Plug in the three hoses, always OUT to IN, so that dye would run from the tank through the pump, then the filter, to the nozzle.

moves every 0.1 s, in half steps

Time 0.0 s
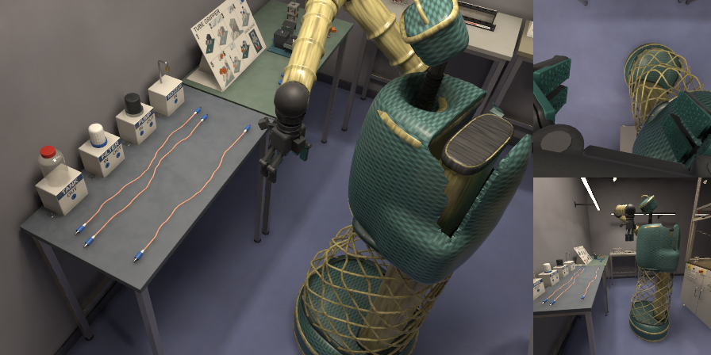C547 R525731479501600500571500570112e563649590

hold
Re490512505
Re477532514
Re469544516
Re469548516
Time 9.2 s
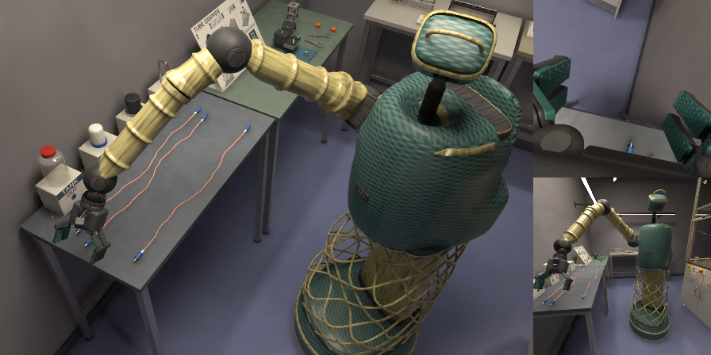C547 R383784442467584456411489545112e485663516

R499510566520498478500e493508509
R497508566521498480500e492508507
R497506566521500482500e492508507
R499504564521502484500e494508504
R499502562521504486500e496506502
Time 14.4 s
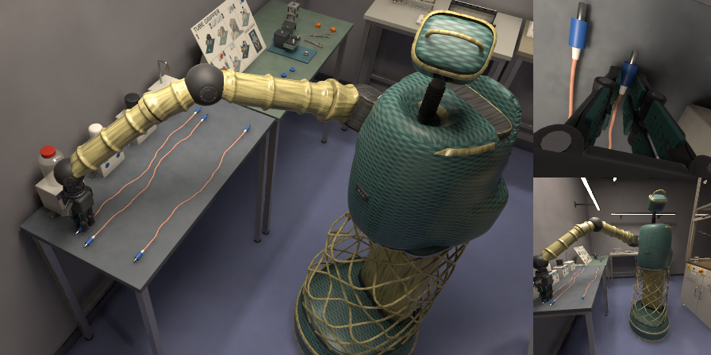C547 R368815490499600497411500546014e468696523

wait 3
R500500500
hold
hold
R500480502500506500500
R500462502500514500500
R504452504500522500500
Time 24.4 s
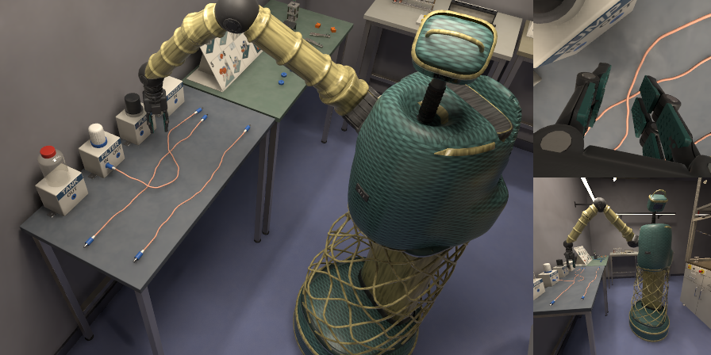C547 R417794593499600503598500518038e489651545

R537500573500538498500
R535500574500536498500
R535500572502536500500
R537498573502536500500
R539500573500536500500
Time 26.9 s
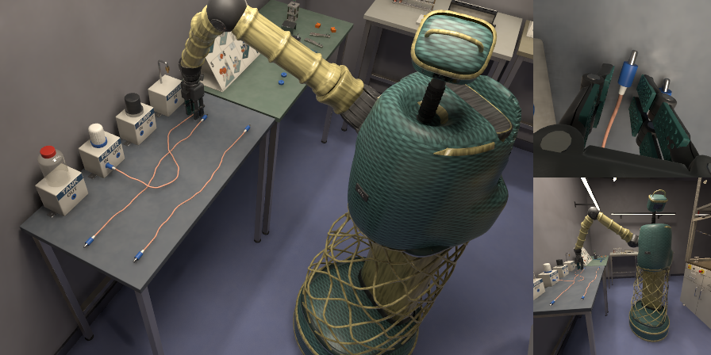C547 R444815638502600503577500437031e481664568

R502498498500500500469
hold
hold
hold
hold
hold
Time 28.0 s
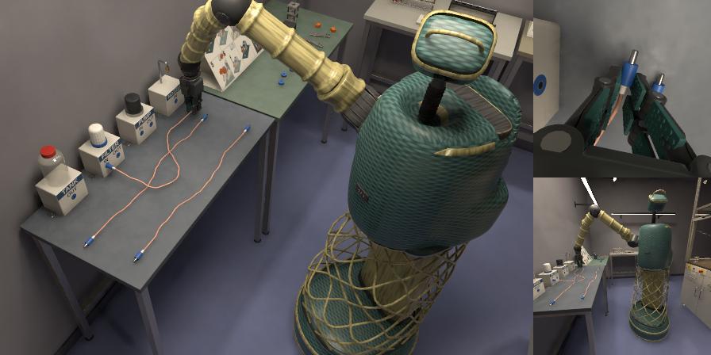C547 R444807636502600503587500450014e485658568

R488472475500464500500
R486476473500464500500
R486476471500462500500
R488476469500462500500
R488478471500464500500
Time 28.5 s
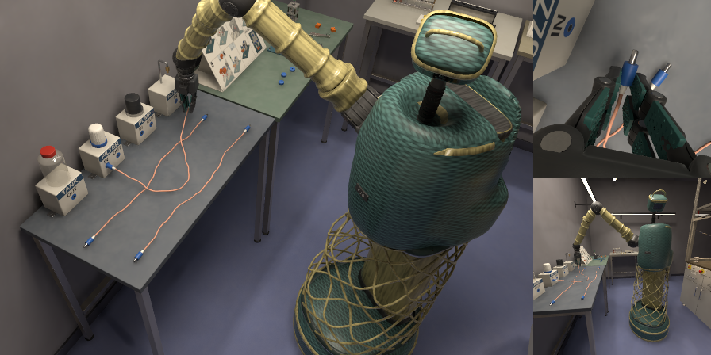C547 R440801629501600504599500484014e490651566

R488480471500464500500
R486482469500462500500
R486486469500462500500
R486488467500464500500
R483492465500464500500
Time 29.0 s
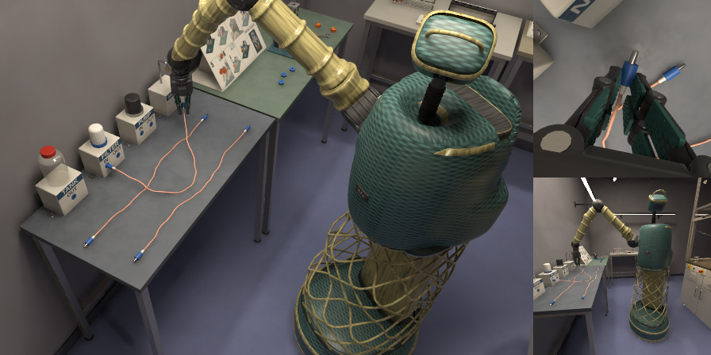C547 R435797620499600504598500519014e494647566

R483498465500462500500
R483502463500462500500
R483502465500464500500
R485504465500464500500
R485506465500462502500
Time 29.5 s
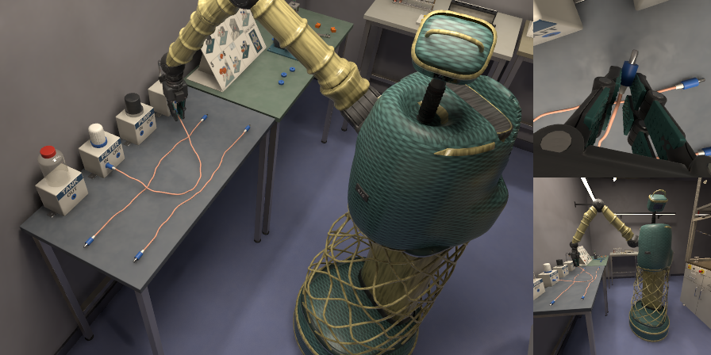C547 R431797612499600503587499549014e495646567

R483510465500462502500
R484512467498464500500
R484514469500464500500
R480514471500464500500
R478518480500466500500
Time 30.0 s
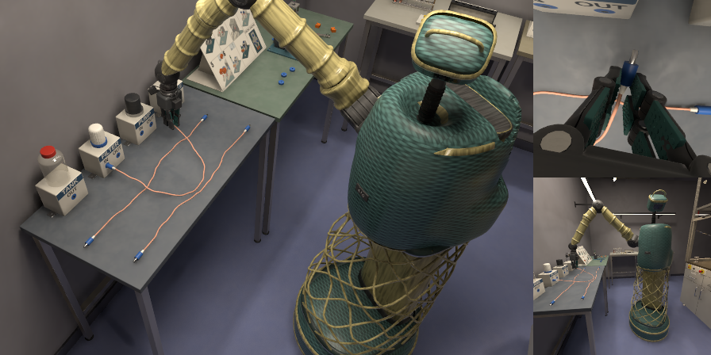C547 R425801603497600502561500579014e494648570

R479520489500470502500
R484518495500478502500
R488514501500486500500
R494508500500492500500
hold
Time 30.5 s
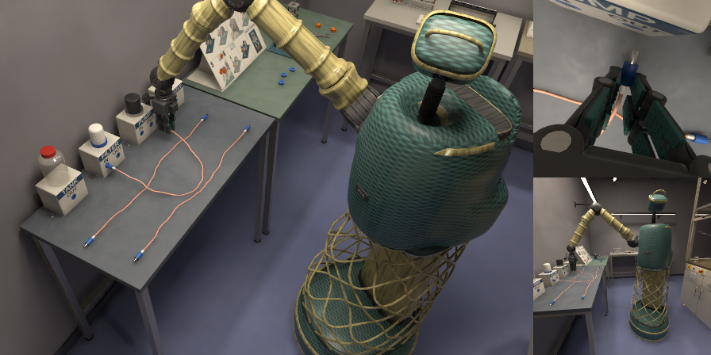C547 R421806602497600502545500589014e491652575

hold
hold
hold
R500498498
R496498498
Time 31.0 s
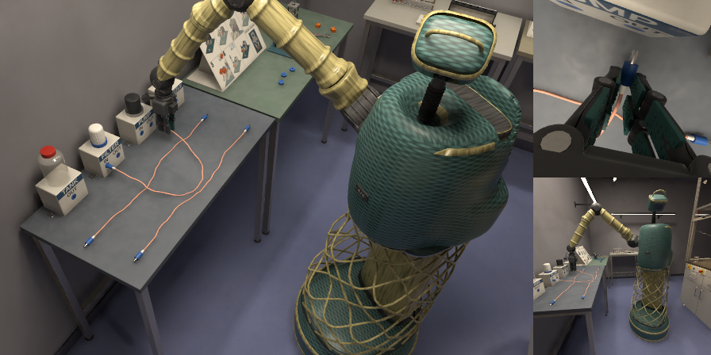C547 R421806601497600502545500589014e491652575

R492498497
R490498497
R490498497
R490498499
R490500501
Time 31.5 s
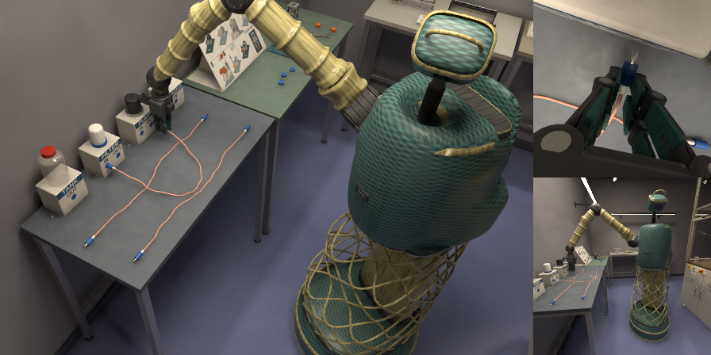C547 R418806601497600502545500589014e490653574

R492500501
R492498503
R492498503
R492498503
R492498505
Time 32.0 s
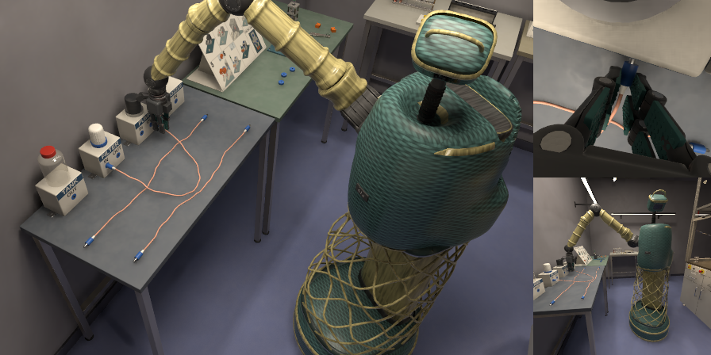C547 R415806602497600502545500589014e489655574

R490498505
R490498505
R488498505
R488498505
R486498505
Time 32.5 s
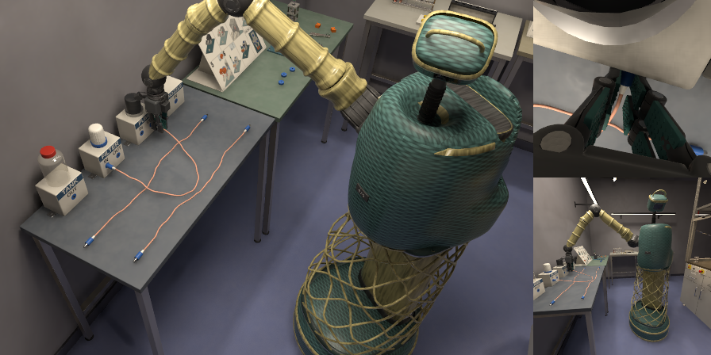C547 R414806603498600501545500589014e488656575

R484498507
R480498507
R480498507
R488498505
R492498503
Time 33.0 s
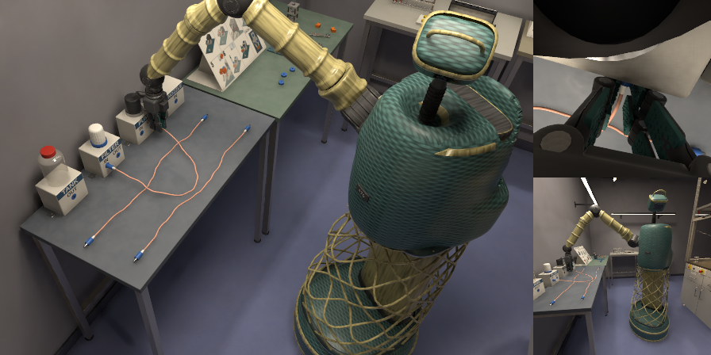C547 R413806603498600501545500589014e487657575

R496498502
R498498500
R502498498
R504498498
hold
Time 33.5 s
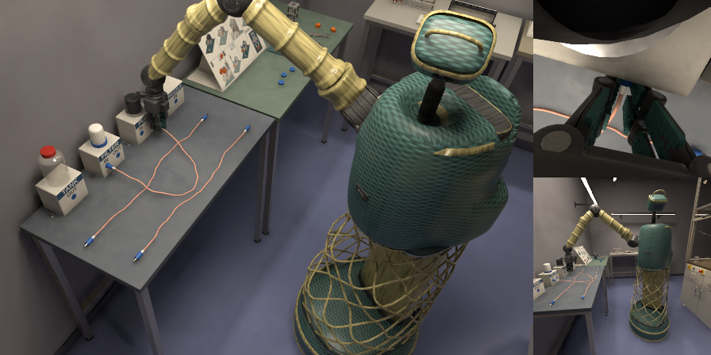C547 R413806603497600502545500589014e488656575

hold
R504496498500500500523
hold
hold
hold
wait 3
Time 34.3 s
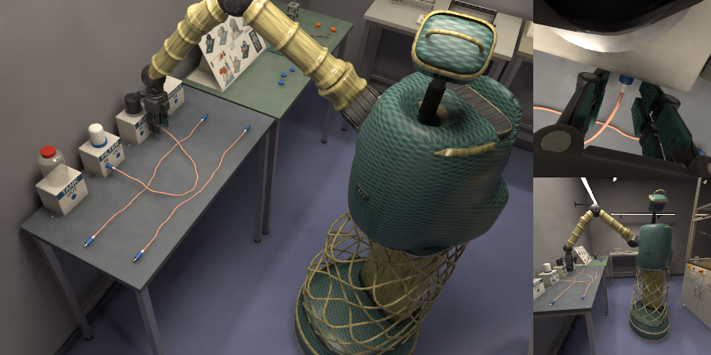C547 R413806603497600502545500589038e488656575

hold
R500494500
R502478498
R503462492500496500500
R504454472500490500500
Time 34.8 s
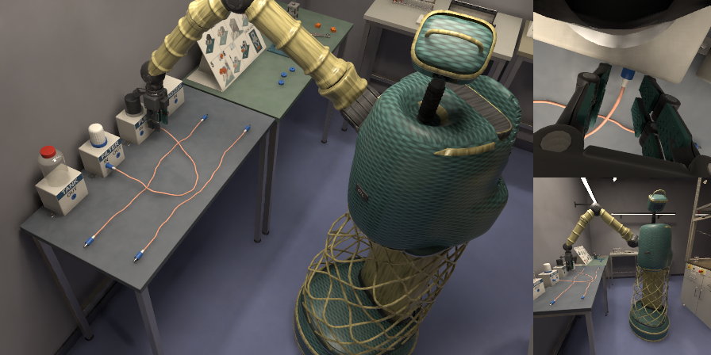C547 R413800602497600502543500590038e490653574

R500458446500482500500
R494470420500472500500
R491482404500466500500
R486488397500464500500
R482492397500464500500
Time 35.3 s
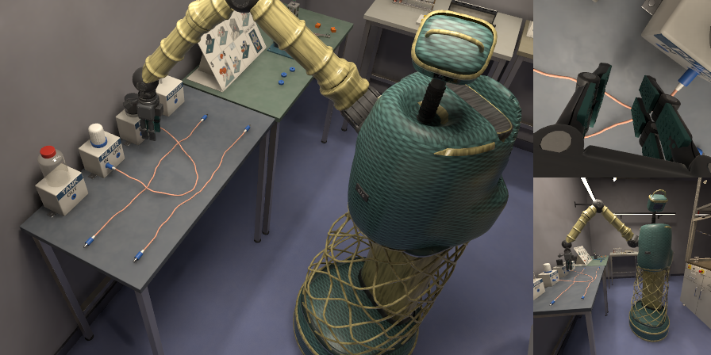C547 R410794578496600501516500599038e493648566

R477496397500464500500
R473498400500466500500
R471498398500464500500
R471498400500464500500
R471498402498466500500
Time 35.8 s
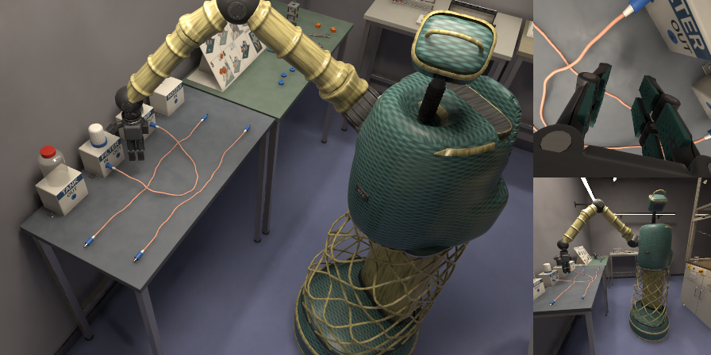C547 R401794551497600500482499598038e489651554

R471498400498466500500
R471498400500464500500
R471500400500464502500
R471498400498466502500
R471498402498466500500
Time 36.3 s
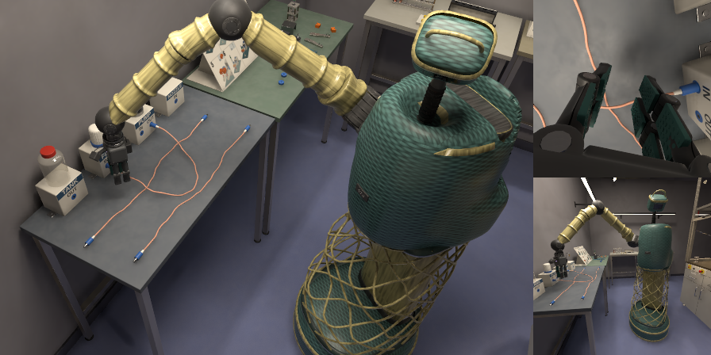C547 R392794524497600499450500587038e484657544

R471498404500464500500
R471502402500464500500
R471502400498466502500
R473504400498466502500
R473508402498464500500
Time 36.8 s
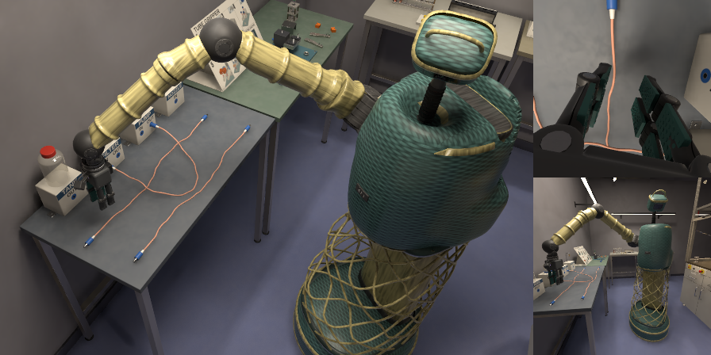C547 R384795497498600498424500565038e479667533

R475514406500466500500
R478524417500470502500
R483528433498474502500
R491528461498482500500
R497524484498490500500
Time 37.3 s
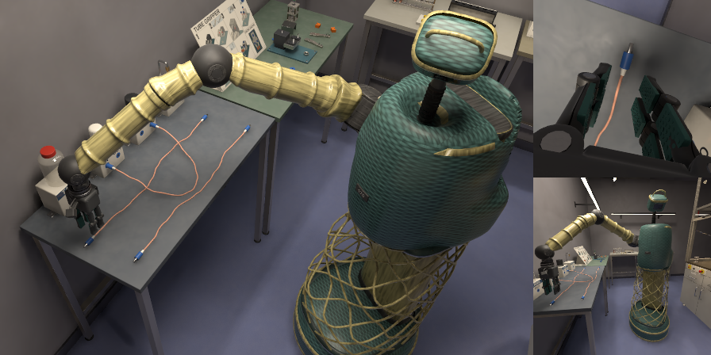C547 R378801479499600497411500546038e473681524

R500514496
R500504500500500502500
hold
R502498500
hold
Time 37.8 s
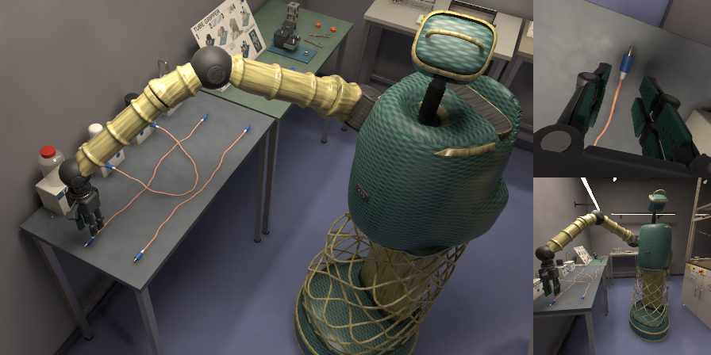C547 R378803479498600497410500544038e473682523

hold
R500500502
hold
R502500502
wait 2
R500514500500500500497
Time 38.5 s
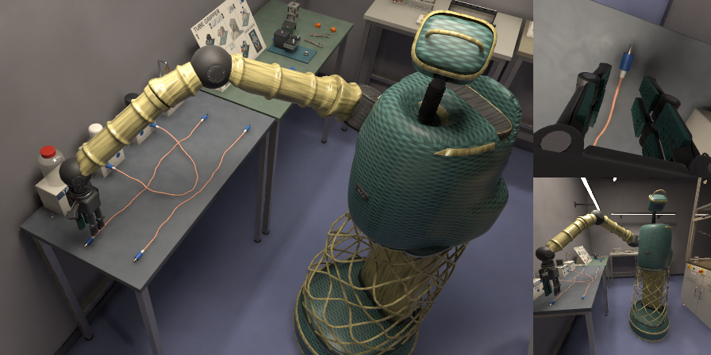C547 R378803479498600497410500545038e473682524

R500532498
R500546498
R500546498500500500495
R500538498
R500528498
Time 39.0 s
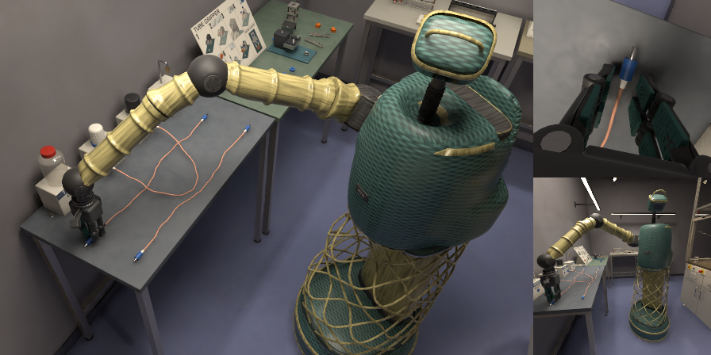C547 R378814479499600497410500545030e471689522

R502514498
R502504500
R502500500500500500490
R500500500500500500470
hold
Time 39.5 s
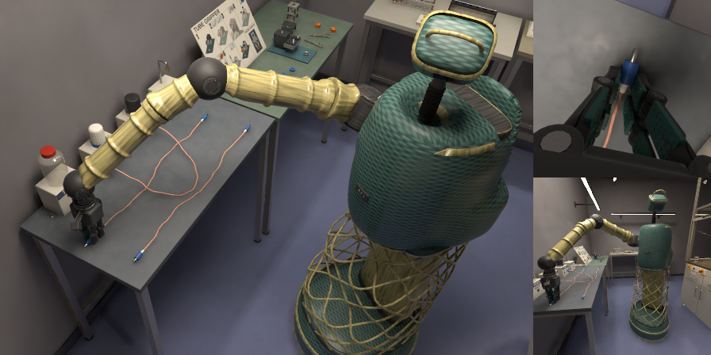C547 R378816479499600497410500545015e470691522

hold
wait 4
R502498498
hold
hold
hold
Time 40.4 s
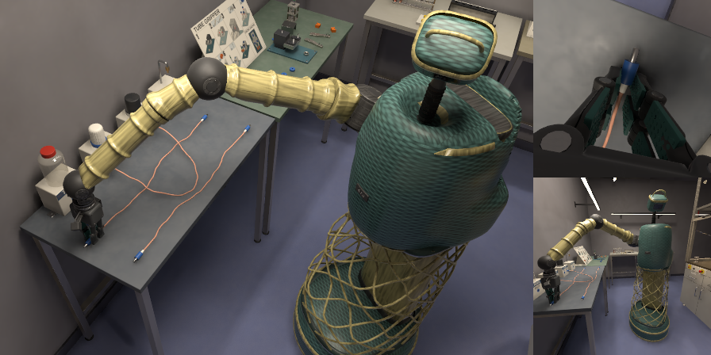C547 R378815479499600497410500544014e470691522

R500482500498506500500
R500466502498512498500
R502464504498518496500
R502472506497526492500
R501480508495532492500
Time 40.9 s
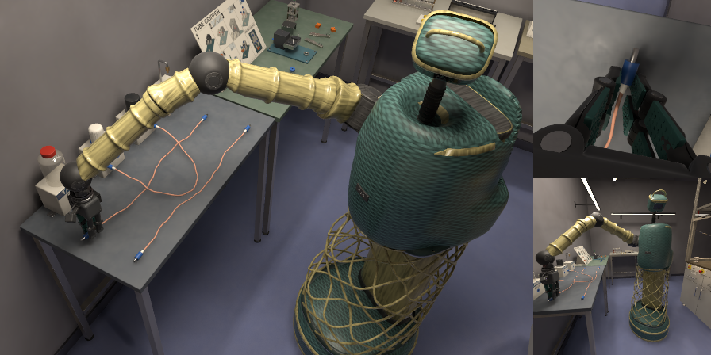C547 R378808480502600495420504559014e471687523

R499486508493534492500
R501486508493534492500
R501486508493534492500
R501488508493534492500
R499488508492534495500
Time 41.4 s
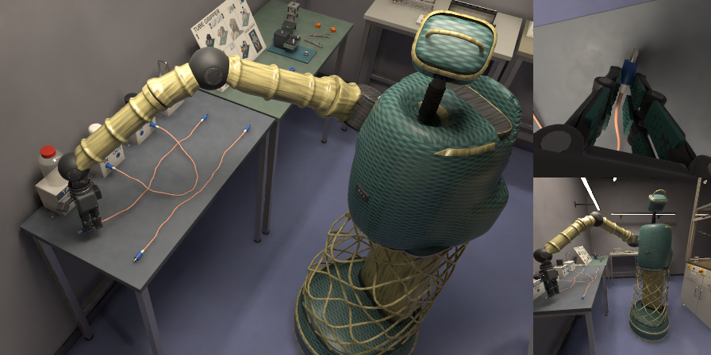C547 R378805482505599487444513581014e471685526

R499488510492534495500
R499488512492536495500
R499488510492536497500
R501490508492534497500
R501490510492532497500
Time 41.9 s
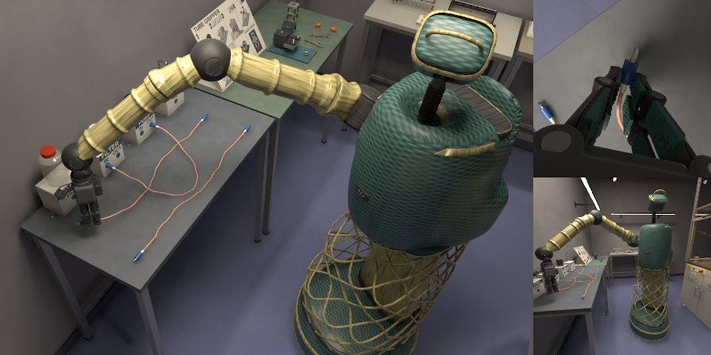C547 R378802485503597478474522594014e472681531

R499488512492534499500
R499488514490536499500
R499490514490534499500
R497490514490534499500
R497492516490534501500
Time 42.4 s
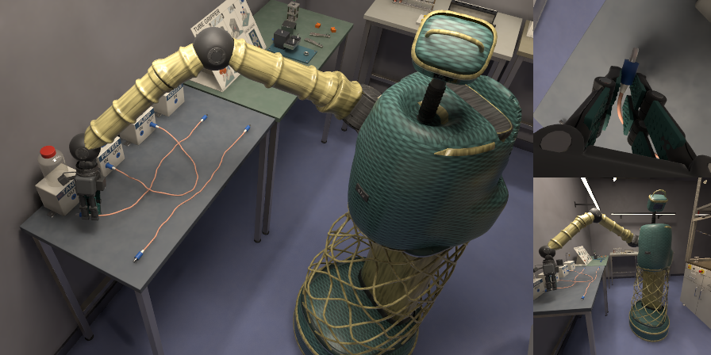C547 R377800489495595469506531595014e474676536

R497494520492534501500
R498496524492534501500
R496500530490534503500
R495504538490534503500
R490516549494528502500
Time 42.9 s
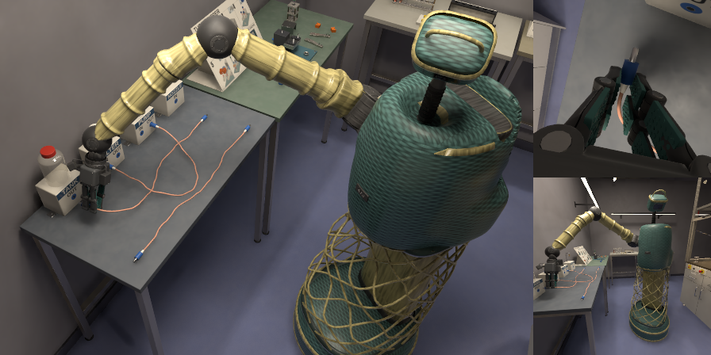C547 R376800498482592465535539585014e476671543

R484528553496520502500
R481530541496512502500
R482524523
R491510509500502500500
hold
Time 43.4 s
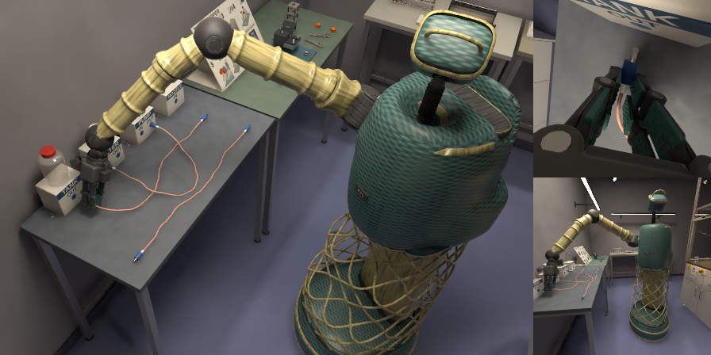C547 R372806506479591465542541581014e473675549

R502498498
hold
hold
R496500500
R494498500
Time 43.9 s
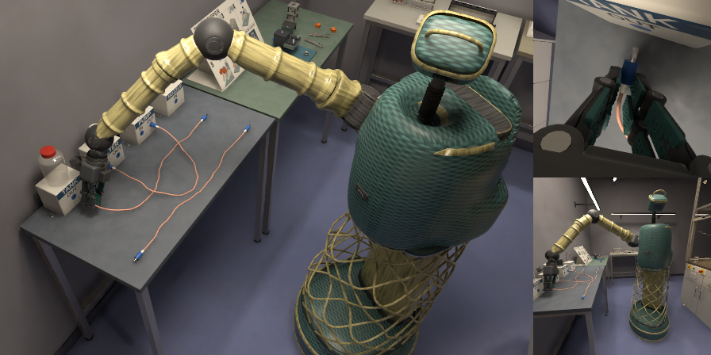C547 R371806506479591465542541581014e473676548

R492498501
R490498503
R490498503
R492498503
R492498503
